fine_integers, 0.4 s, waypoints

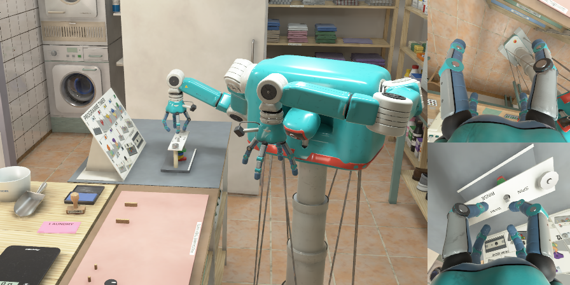R -126 -651 151, -1 -2 -100, 68 -73 0, 50, tips 0 -32 123, 32 0 123, 0 32 123, -31 0 123. L 418 24 330, 0 0 -100, 0 -100 0, 126, tips 0 73 123, 73 0 123, 0 -73 123, -73 0 123. Base. Camera 1643 571 902, -81 -47 -35, -51 86 0
-12571,-65139,15084,29134,11446,-241,4999,0,-3184,12290,3187,0,12281,0,3155,12310,-3119,0,12289,41847,2414,32956,-31413,-3,18,12610,0,7271,12313,7280,0,12308,0,-7279,12309,-7280,0,12308,0,0,0

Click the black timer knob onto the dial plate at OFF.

-1497,-61220,14756,24802,19150,-65,5053,0,-3214,12286,3216,0,12276,0,3184,12305,-3147,0,12284,41791,2414,32949,-31416,-2,39,12610,0,7274,12311,7281,0,12308,0,-7281,12307,-7280,0,12308,-1,-6,-1
